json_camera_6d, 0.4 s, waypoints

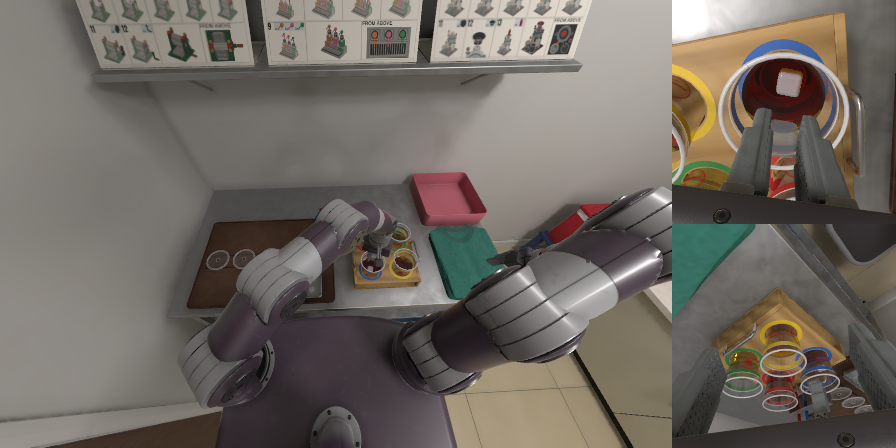R 456 153 660, -32 41 86, -49 70 -52, 94. L 144 130 860, -1 59 81, -95 -26 18, 21. Base. Camera 931, 0 -59 -81
{"right": {"position": [0.456, 0.153, 0.660], "rotation": [0.811, 0.585, 0.022, -0.492, 0.701, -0.517], "gripper": 0.094}, "left": {"position": [0.144, 0.130, 0.860], "rotation": [-0.316, 0.765, -0.561, -0.949, -0.259, 0.182], "gripper": 0.021}, "base": [0.000, 0.000, 0.000]}

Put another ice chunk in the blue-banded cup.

{"right": {"position": [0.456, 0.153, 0.660], "rotation": [0.810, 0.585, 0.022, -0.492, 0.700, -0.517], "gripper": 0.094}, "left": {"position": [0.146, 0.152, 0.892], "rotation": [-0.316, 0.772, -0.552, -0.949, -0.254, 0.187], "gripper": 0.036}, "base": [0.000, 0.000, 0.000]}
